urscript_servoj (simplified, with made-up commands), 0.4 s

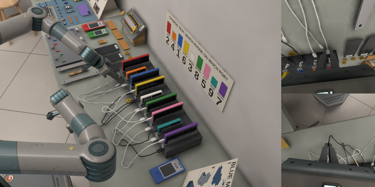R joints 87 29 -103 133 -114 90 -55, 475 -114 102, 25 -9 -97, 33 94 0, 7. L joints 78 41 -100 99 -135 61 -107, 733 236 38, 53 0 -85, -1 100 0, 15. Torso joints 742. Base. Camera 435 -801 1122, 26 60 -75, 92 -40 0
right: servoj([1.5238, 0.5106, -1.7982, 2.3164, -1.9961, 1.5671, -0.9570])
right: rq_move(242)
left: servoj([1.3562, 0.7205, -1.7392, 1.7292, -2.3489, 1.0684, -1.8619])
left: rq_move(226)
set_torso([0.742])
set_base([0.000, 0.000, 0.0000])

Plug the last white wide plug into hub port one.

right: servoj([1.5235, 0.5110, -1.7982, 2.3147, -1.9958, 1.5661, -0.9588])
right: rq_move(255)
left: servoj([1.3586, 0.7042, -1.7370, 1.6882, -2.3324, 1.0535, -1.8848])
left: rq_move(255)
set_base([0.000, 0.000, -0.0002])
